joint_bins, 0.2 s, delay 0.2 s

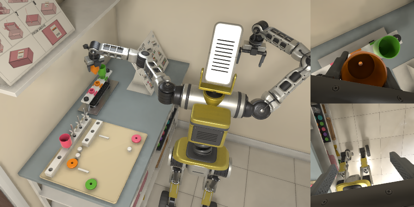R joints 144 40 -112 101 -48 98 -124, 366 -171 415, 0 0 -100, 0 -100 0, 110. L joints 91 34 79 65 -69 -86 -51, 320 744 239, 26 27 -93, 72 -69 0, 57. Torso joints 425. Base. Camera -911 77 1250, 70 15 -70, 23 -97 2

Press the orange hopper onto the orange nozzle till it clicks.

128 128 128 128 128 128 128 255 120 127 136 130 133 134 126 110 128 128 128 128
